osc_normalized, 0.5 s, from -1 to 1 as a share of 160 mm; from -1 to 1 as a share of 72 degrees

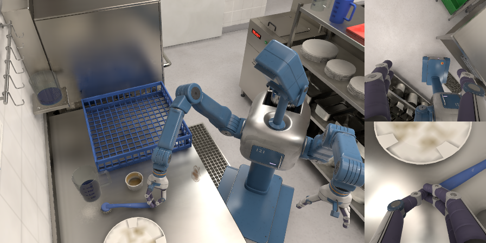R 615 -400 31, 46 3 -89, 6 -100 0, 0, tips 0 -4 145, 12 4 146, -12 4 146. L 550 225 300, 0 0 -100, 0 -100 0, 126, tips 0 75 145, 12 -74 147, -12 -74 147. Camera 1198 -9 1218, -66 -29 -70, -40 92 0

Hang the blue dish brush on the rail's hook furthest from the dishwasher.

[-0.200, 0.371, -0.003, 0.000, 0.031, -0.005, 1.00, 0.000, 0.000, 0.000, 0.000, 0.000, 0.000, 0.000, 0.000, 0.000, 0.000, 0.000, 0.000, 0.000, 0.000, 0.000, -1.00, 0.000, 0.000, 0.000, 0.000, 0.000, 0.000, 0.000, 0.000, 0.000]
